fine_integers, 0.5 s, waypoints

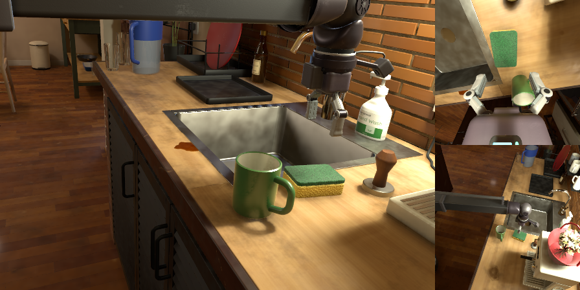R 680 905 123, 3 3 -100, 57 -82 0, 70. Camera 696 305 318, -29 87 -39, 94 35 8
67983,90535,12333,-29835,-9357,-642,6983

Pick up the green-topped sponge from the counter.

68003,90525,6537,-29828,-9355,-673,6985
